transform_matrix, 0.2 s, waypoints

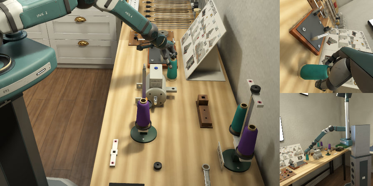R 314 713 91, 43 8 -90, -19 98 0, 34, tips 15 13 125, 15 81 125, 6 43 74. Base. Camera 914 -401 848, -46 65 -60, 81 58 0
matrix: -0.883 -0.195 0.427 0.314 -0.177 0.981 0.082 0.713 -0.435 -0.003 -0.900 0.091; gripper: 0.034; thumb: 0.015 0.013 0.125; index: 0.015 0.081 0.125; middle: 0.006 0.043 0.074
base: 0.000 0.000 0.000

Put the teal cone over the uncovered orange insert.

matrix: -0.882 -0.193 0.429 0.313 -0.175 0.981 0.082 0.712 -0.437 -0.002 -0.899 0.091; index: 0.015 0.082 0.125
